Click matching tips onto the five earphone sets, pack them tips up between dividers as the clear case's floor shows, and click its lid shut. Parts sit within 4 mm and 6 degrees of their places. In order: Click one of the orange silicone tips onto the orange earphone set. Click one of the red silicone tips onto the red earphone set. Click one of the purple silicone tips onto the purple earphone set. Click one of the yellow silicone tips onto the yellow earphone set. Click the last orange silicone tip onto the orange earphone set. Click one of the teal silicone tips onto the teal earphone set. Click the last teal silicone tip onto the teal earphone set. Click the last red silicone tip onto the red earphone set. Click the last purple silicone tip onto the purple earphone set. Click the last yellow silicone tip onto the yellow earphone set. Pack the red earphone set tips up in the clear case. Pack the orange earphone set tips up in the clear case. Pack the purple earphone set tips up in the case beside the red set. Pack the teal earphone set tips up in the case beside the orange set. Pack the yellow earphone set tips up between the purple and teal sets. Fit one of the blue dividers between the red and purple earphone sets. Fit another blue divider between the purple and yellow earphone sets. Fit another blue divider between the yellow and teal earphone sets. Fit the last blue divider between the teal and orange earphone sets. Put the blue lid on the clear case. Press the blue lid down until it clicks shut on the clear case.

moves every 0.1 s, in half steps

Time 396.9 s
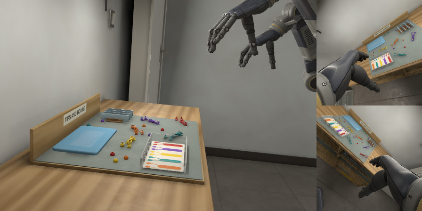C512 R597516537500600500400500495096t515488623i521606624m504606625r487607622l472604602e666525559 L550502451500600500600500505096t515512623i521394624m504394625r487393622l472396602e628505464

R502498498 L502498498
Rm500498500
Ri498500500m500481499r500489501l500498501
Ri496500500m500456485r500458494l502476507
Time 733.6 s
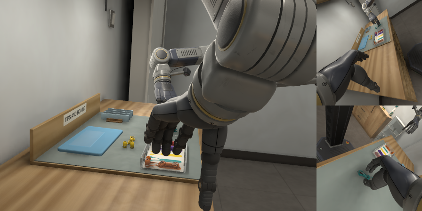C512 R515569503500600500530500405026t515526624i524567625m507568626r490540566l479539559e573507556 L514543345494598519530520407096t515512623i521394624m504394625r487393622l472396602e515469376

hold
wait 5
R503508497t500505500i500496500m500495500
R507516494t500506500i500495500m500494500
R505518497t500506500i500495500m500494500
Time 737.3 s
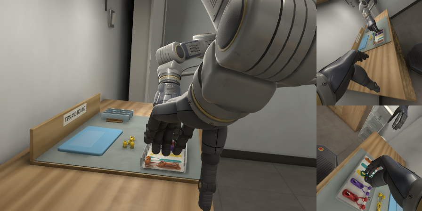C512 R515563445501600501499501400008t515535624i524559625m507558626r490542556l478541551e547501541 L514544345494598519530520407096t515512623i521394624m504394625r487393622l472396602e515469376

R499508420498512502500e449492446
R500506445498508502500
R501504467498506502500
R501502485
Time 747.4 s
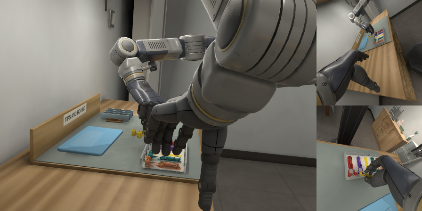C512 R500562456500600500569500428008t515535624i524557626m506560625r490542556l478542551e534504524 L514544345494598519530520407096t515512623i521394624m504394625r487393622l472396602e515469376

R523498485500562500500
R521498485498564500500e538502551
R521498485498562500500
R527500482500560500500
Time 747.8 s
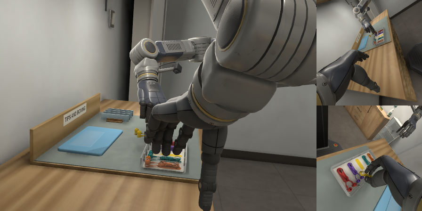C512 R504562453499600500529500404008t515535624i524557626m506560625r490542556l478542551e542505536 L514543345494598519530520407096t515512623i521394624m504394625r487393622l472396602e515469376

R534502476500558498500
R539506471498550500500e517478521
R540506469498542500500
R533504474500530500500
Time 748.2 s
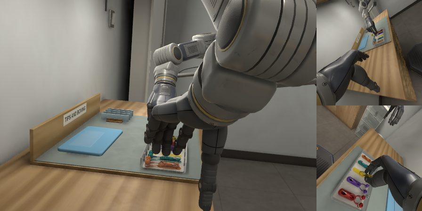C512 R512563447500600500491500400008t515535624i524557626m506560625r490542556l478542551e546501541 L514544345494598519530520407096t515512623i521394624m504394625r487393622l472396602e515469376

R525504482500518500500
R514502491498508498500
hold
hold
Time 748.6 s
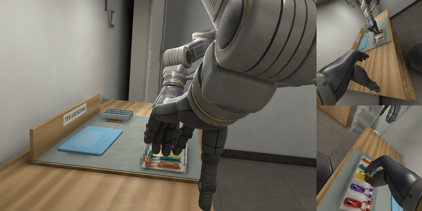C512 R515564444500600499482499402008t515535624i524557626m506560625r490542556l478542551e546499541 L514544345494598519530520407096t515512623i521394624m504394625r487393622l472396602e515469376

hold
hold
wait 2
R502512500502502502500
R502524500
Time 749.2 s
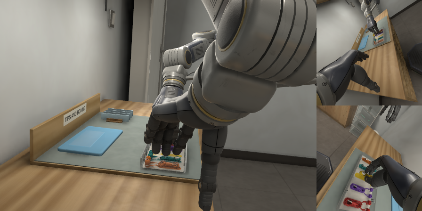C512 R515565444500600500482500402008t515535624i524557626m506560625r490542556l478542551e546499541 L514543345494598519530520407096t515512623i521394624m504394625r487393622l472396602e515469376

R504528499
R502528502e500514498
R502522502e500510498
R502514500e500510498
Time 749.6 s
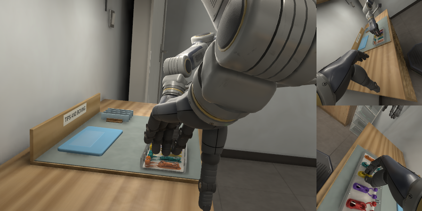C512 R515571444500600500481500402008t515535624i524557626m506560625r490542556l478542551e546502540 L514543345494598519530520407096t515512623i521394624m504394625r487393622l472396602e515469376

R502508502e500504500
R502502502
hold
hold
Rt501508498i499496499m500497499
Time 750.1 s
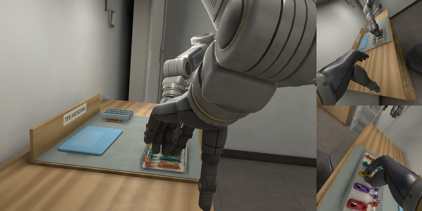C512 R515572444500600500481500402008t515535624i524557626m506560625r490542556l478542551e546502540 L514544345494598519530520407096t515512623i521394624m504394625r487393622l472396602e515469376

Rt500499500i500499500m500499500
Rt500499500i500502500m500502500
Rt500498500i500503500m500503500
Rt500498500i500504500m500504500
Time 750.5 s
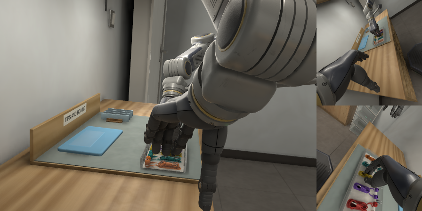C512 R515572444500600500481500402012t514533625i524559626m506562625r490542556l478542551e546502540 L514543345494598519530520407096t515512623i521394624m504394625r487393622l472396602e515469376

hold
Rt500498500i500503500m499500500r500499502l500499501
Rm500498500r500498506l501498505
Rl500499503
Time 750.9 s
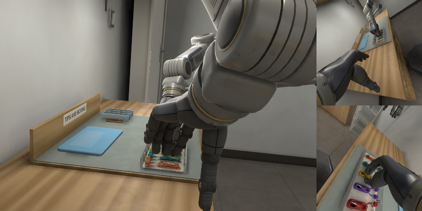C512 R515572444500600500481500402017t514531625i524563626m506563625r490541558l478541553e546502540 L514543345494598519530520407096t515512623i521394624m504394625r487393622l472396602e515469376

Rm501499500l501498505
Rt501500500r500500502l500500503
R502500502r500500502
R502496502i500499499r500500502l500500502
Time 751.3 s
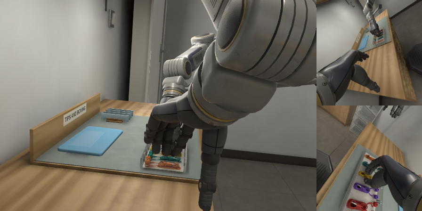C512 R515572444500600500481500402017t515531625i524563626m507562625r490540563l478540557e546502540 L514544345494598519530520407096t515512623i521394624m504394625r487393622l472396602e515469376

R502488502r500500502
R502476502r500500502
R502466502l500499501
R502468500r500500501
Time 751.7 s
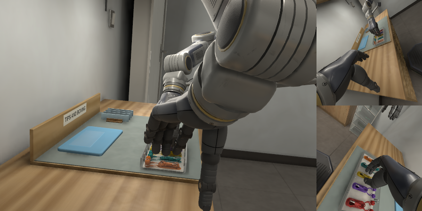C512 R515567445500600500481500402016t515531625i524562625m507562625r490540565l478539559e546500541 L514544345494598519530520407096t515512623i521394624m504394625r487393622l472396602e515469376

hold
Rl501500500
hold
hold
R502490502
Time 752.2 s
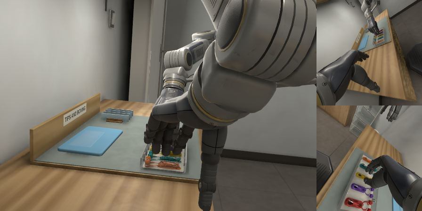C512 R515566444500600500481500402016t515531625i524562625m507562625r490540566l479539559e546499541 L514544345494598519530520407096t515512623i521394624m504394625r487393622l472396602e515469376

R502484502
R502488502e500492502
R502496500e498494498
Re498496498
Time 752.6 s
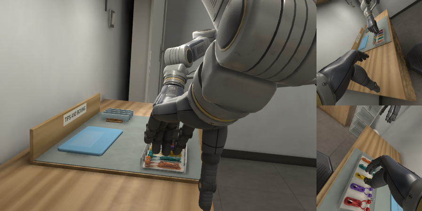C512 R515563445500600500481500402016t515531625i524562625m507562625r490540566l479539559e546498541 L514543345494598519530520407096t515512623i521394624m504394625r487393622l472396602e515469376

hold
B500499500
B500492500
B500480500
